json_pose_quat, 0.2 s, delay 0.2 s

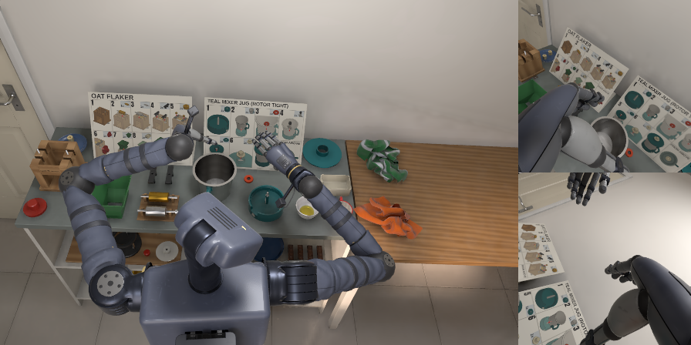R 575 -194 359, 81 21 -55, 30 65 70, 96, tips 15 -12 123, 21 106 124, 4 106 125, -13 107 122, -28 104 102. L 569 26 450, 47 -59 -66, -67 -73 17, 96, tips 15 12 123, 21 -106 124, 4 -106 125, -13 -107 122, -28 -104 102. Base. Camera -392 -48 1460, 62 -8 -78, -7 -100 5
{"right": {"position": [0.575, -0.194, 0.359], "rotation": [0.389, 0.316, 0.820, 0.275], "gripper": 0.096, "thumb": [0.015, -0.012, 0.123], "index": [0.021, 0.106, 0.124], "middle": [0.004, 0.106, 0.125], "ring": [-0.013, 0.107, 0.122], "little": [-0.028, 0.104, 0.102]}, "left": {"position": [0.569, 0.026, 0.450], "rotation": [0.220, 0.861, -0.298, 0.349], "gripper": 0.096, "thumb": [0.015, 0.012, 0.123], "index": [0.021, -0.106, 0.124], "middle": [0.004, -0.106, 0.125], "ring": [-0.013, -0.107, 0.122], "little": [-0.028, -0.104, 0.102]}, "base": [0.000, 0.000, 0.000]}

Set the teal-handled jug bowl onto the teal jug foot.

{"right": {"position": [0.532, -0.125, 0.302], "rotation": [0.185, 0.322, 0.882, 0.289]}}
